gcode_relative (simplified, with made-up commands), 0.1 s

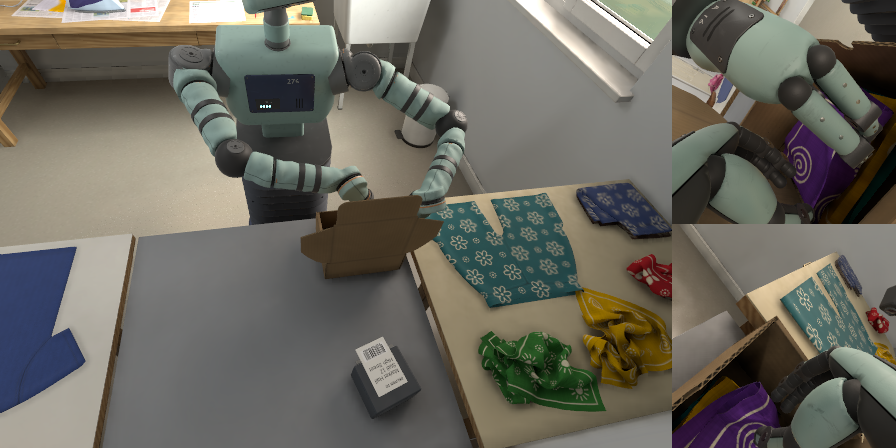R 403 245 859, 14 -6 -99, -3 100 -6, 24, tips 13 21 104, 18 58 105, 4 58 105. L 472 251 858, 14 -6 -99, -3 100 -6, 26, tips 13 -20 104, 17 -59 105, 3 -59 106. Base. Camera 1000 -4 1704, -58 13 -80, 14 99 6

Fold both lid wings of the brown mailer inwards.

T1 G91 G1 X-1.0 Y-1.1 Z8.6 A0.8 B-0.1 C-0.1 S24.6
T2 G91 G1 X-1.0 Y2.8 Z9.6 A1.0 B0.3 C0.0 S26.6
